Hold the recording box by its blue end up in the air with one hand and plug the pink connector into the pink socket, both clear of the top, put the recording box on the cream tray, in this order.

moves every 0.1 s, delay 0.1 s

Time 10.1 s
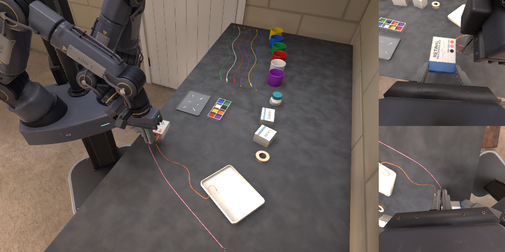C545 R468661390512599495407513533003e397560411 L460661410567570478469500405065e460553433

hold
R500500500497500500500
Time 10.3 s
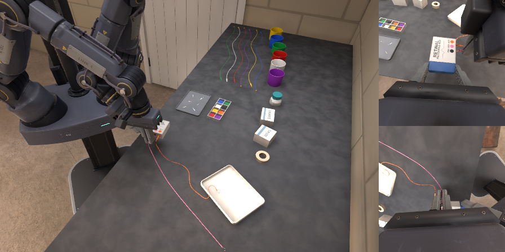C545 R468661390512599495407513533003e397560411 L460661410567570478469500405065e460553433

R501500500494501501500
R501500501492501502500
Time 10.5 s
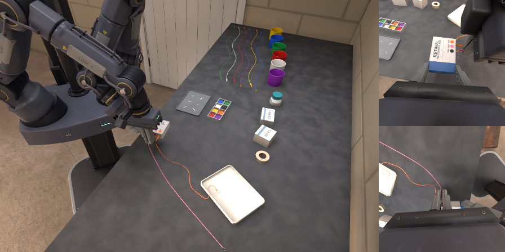C545 R468661390512599493407514533003e398560414 L460661410567570478469500405065e460553433

R501500500492501503500
R500500500494501502500
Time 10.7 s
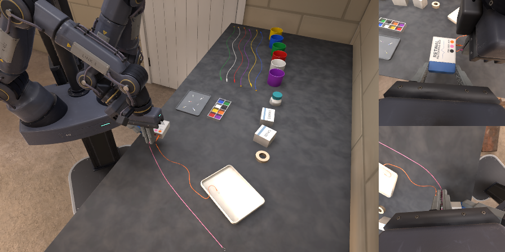C545 R469661390511599488407514533003e399560416 L460661410567570478469500405065e460553433

R499500500497500501500
R499499501
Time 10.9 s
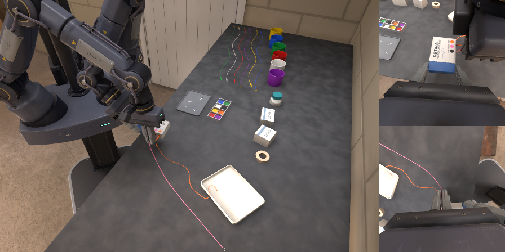C545 R469661390509598483407514533003e400561419 L460661410567570478469500405065e460553433

hold
hold
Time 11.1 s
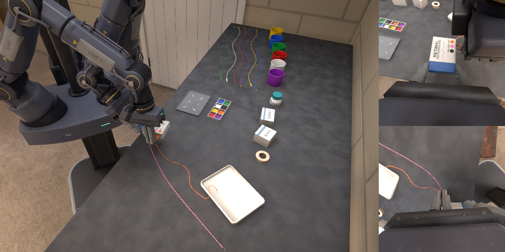C545 R469661390508598483406514532004e401561419 L460661410567570478469500405065e460553433

hold
hold
Re499500494
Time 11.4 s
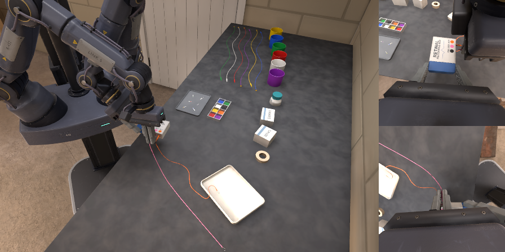C545 R469661390508598483406514532004e401561419 L460661410567570478469500405065e460553433

R499500501e498500487
Re497500482
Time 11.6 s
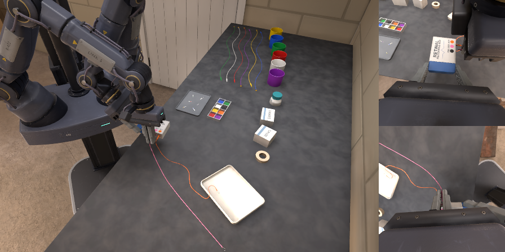C545 R469661390508598483406514533004e400561418 L460661410567570478469500405065e460553433

Re496501480
R499498501499500500500e497501485
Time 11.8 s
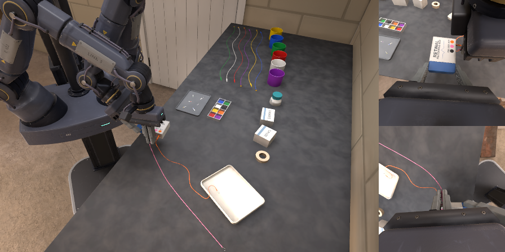C545 R469661390508598483406514533004e399561412 L460661410567570478469500405065e460553433

R499498503497501501500e501501498
R500498504496501501500
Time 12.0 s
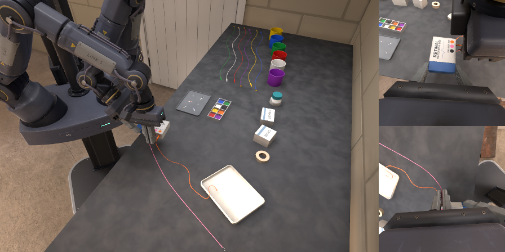C545 R469661390508598482407514533004e399561411 L460661410567570478469500405065e460553433

R500499505497500501500
R500499503
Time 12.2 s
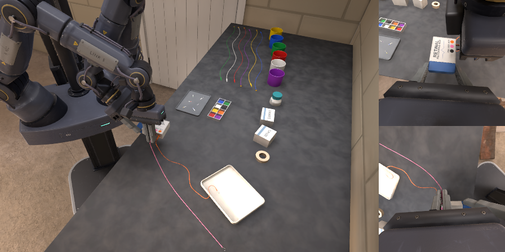C545 R469661391507597478406514533004e400561413 L460661410567570478469500405065e460553433

R500499502
R500499502
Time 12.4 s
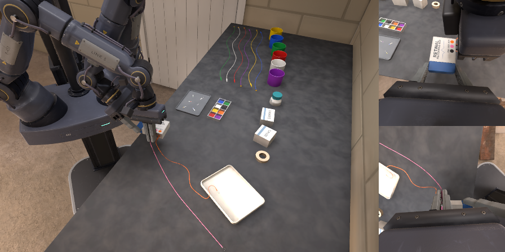C545 R470661392507597478406514533004e400562413 L460661410567570478469500405065e460553433

hold
hold
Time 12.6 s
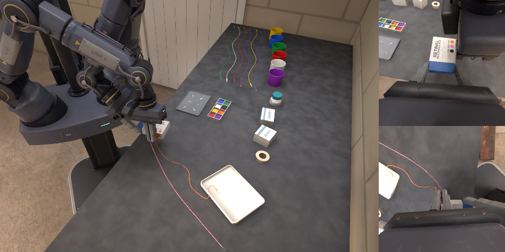C545 R470661392507597478406514533004e400562413 L460661410567570478469500405065e460553433

hold
R499499501
R499499502e499501495
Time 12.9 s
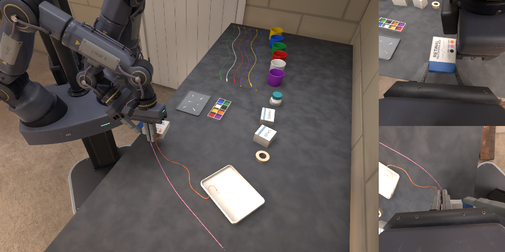C545 R470661392507597478406514533004e400562413 L460661410567570478469500405065e460553433

R499499503e499501493
R500499503e500501495
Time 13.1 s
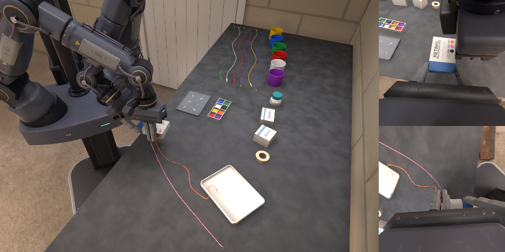C545 R470661393507597478406514532004e400562412 L460661410567570478469500405065e460553433

R500499504e500501496
R500499505e500501496
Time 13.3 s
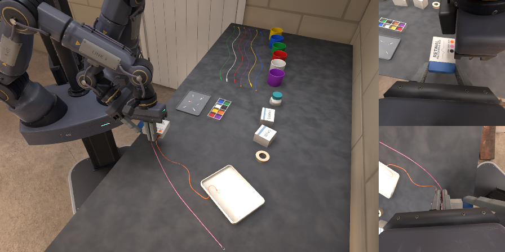C545 R470661393507597478406514533004e400562412 L461660410568570478469500405065e460553433

hold
hold
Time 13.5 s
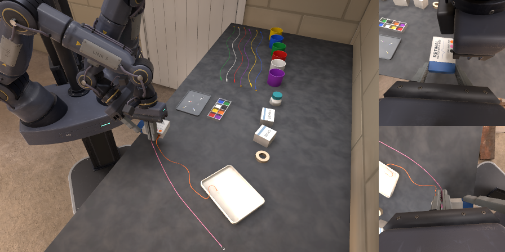C545 R470661393507597478407514533004e400562411 L461660410568570478469500405065e460553433

hold
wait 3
Re499502491
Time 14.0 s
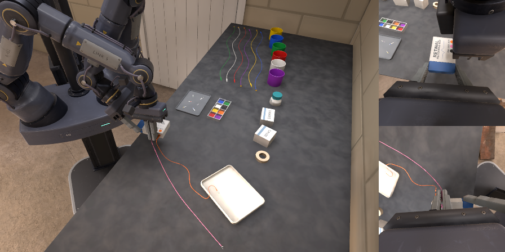C545 R470661393507597478407514533004e400562411 L461660410568570478470500405065e460553433

Re498503485
R499499502
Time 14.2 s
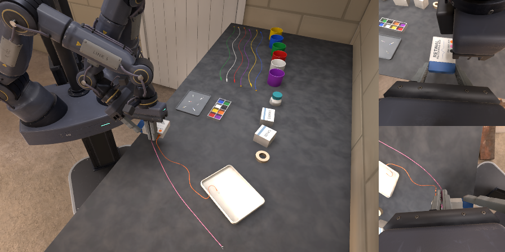C545 R470661394507597478406514533004e400562409 L461660410568570478470500405065e460553433

R500499504e500501494
R501499507
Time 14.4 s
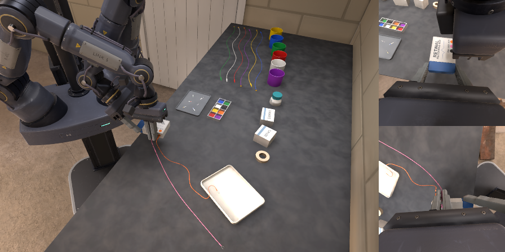C545 R470661393507597478407514533004e399563407 L461660410568570478469500405065e460553433

R501499508
R501499509
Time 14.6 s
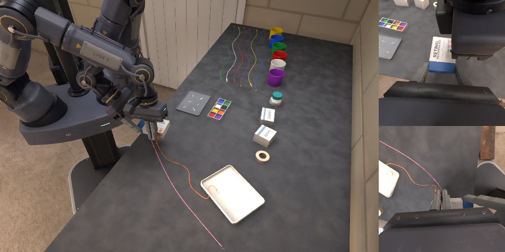C545 R471661394506597477407514533004e400563407 L461661411568570479470501404065e460553432

R501499509
R501499509e501502497
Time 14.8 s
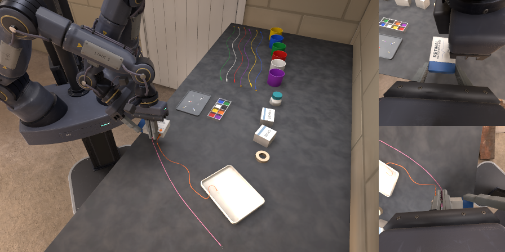C545 R471661395506597477407514533004e400563407 L461660411568570480471501404065e460553432

Re500502495
R500499506
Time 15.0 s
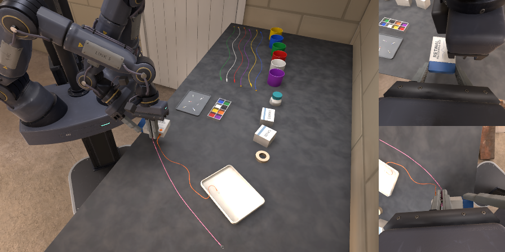C545 R471661395506597477407514533004e400564406 L461661411568570480471501404065e460553432

R498499502
R497499499
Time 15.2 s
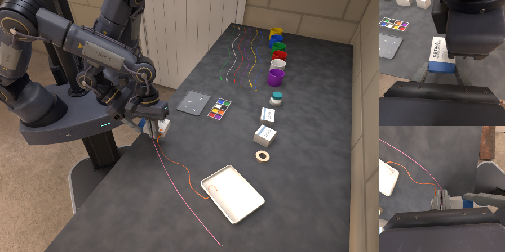C545 R471661395506597477407514533004e400564406 L461661411568570480471501404065e460553432

R497499497
R497499497
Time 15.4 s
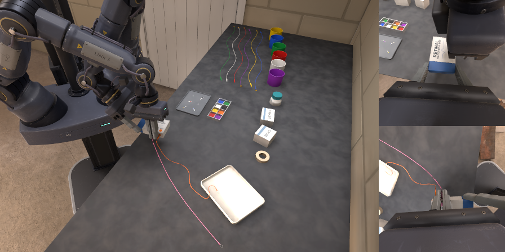C545 R471661395507597478407514533004e399563405 L461661410568570478470500405065e460553433

hold
hold
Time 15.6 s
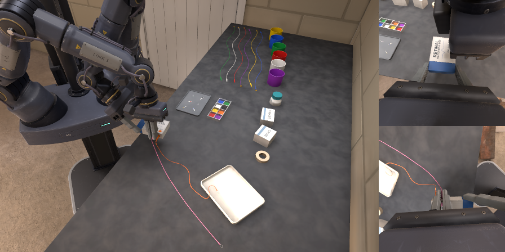C545 R470661394507597478406514533004e399563405 L460660410567570478469500405065e460553433

hold
R500499502
R500499504
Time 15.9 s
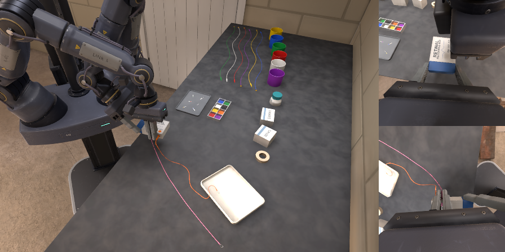C545 R470661394507597478406514533004e399563405 L460660410567570477468500405065e460553433

R501499506
R501499508
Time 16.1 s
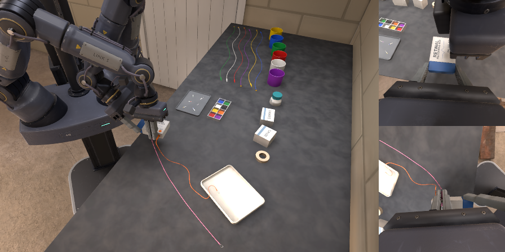C545 R471661394507597478407514533004e399563405 L461660410568570478469500405065e460553433

R501499508
R501499508e501502497
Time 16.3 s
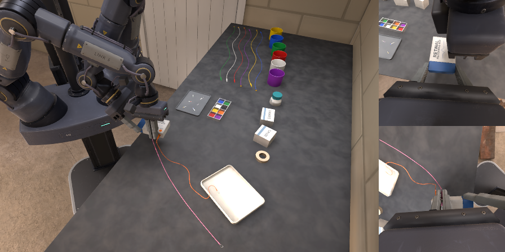C545 R471661395507597477407514533004e400564406 L461660411568570479470501404065e460553432

hold
hold
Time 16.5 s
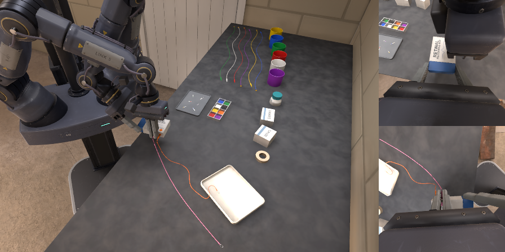C545 R471661396506597477407514533004e400564405 L461660411568570480471501404065e460553432

R498499502
R497499498
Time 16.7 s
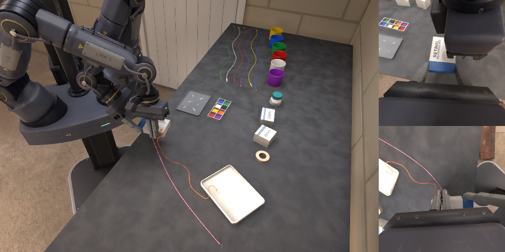C545 R471661396507597477407514533004e400564405 L461661411568570480471501404065e460553432

R496499496
R497499497
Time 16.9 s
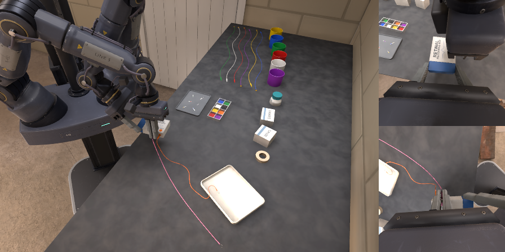C545 R471661395507597478407514533004e399564404 L461661411568570479470500405065e460553433

R498499498
hold
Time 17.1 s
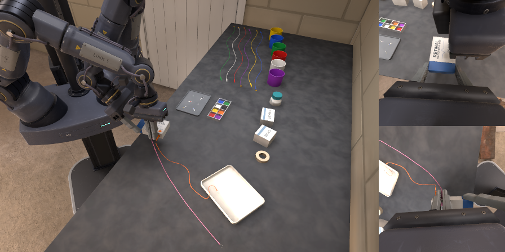C545 R470661394507597478406514533004e399564403 L460660410567570477468500405065e460553433

hold
hold
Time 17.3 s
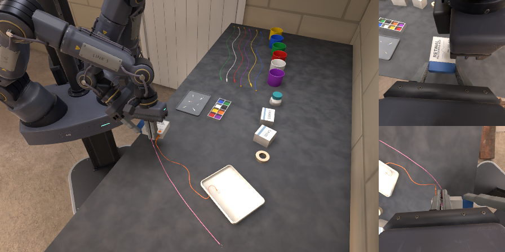C545 R470661394507597479406514533004e399564403 L460660410567570477468500405065e460553433

R498499501
R498499502500500500510
R498499502500500500509 L499499501
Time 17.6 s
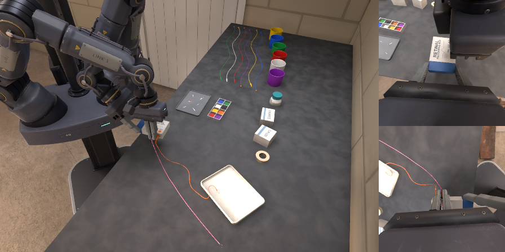C545 R470661394507597478406514533004e399564404 L460660410567570477468500405065e460553433

hold
hold
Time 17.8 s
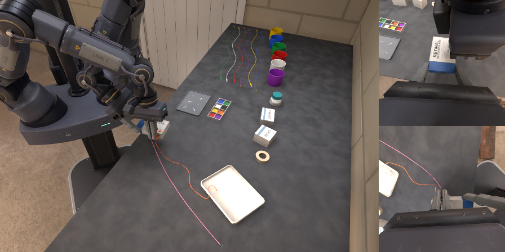C545 R470661394507597478407514533006e399564404 L460660410567570477468500405065e460552433

hold
hold
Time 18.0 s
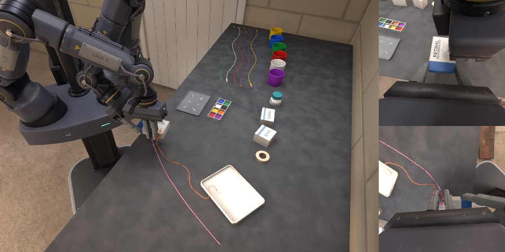C545 R470661395507597479406513533012e399563404 L461660410568570478469500405065e460553433

hold
R499499501
R498499501
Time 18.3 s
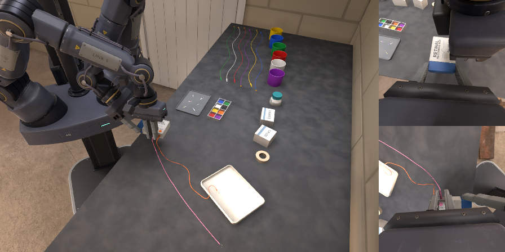C545 R470661394507597479406513533012e399563404 L461660410568570478469500405065e460553433

R498497502
R498493502
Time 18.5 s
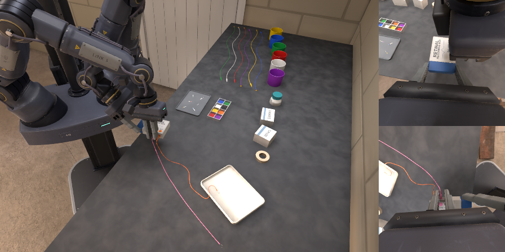C545 R470661395507597479406514533013e399563404 L460660410568570478469500405065e460553433

R497485501
R494476498500500500537
